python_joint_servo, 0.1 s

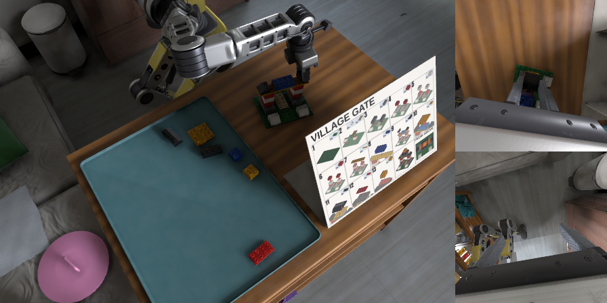R joints 43 97 -22 128 -73 103 -144, 281 -371 887, 0 0 -100, 0 -100 0, 110. L joints 135 57 44 107 69 77 -9, -178 541 902, -19 5 -98, 27 96 0, 30. Torso joints 238. Base. Camera 404 1065 1735, -25 -44 -86, -83 56 -4
right.servo_j([0.746, 1.699, -0.389, 2.231, -1.269, 1.793, -2.518])
right.gripper.move(0.110)
left.servo_j([2.357, 1.001, 0.776, 1.873, 1.202, 1.349, -0.163])
left.gripper.move(0.030)
torso.move(0.238)
base.move(0.000, 0.000, 0.000)

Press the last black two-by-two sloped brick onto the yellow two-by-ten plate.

left.servo_j([2.356, 1.001, 0.783, 1.876, 1.205, 1.342, -0.164])
left.gripper.move(0.020)
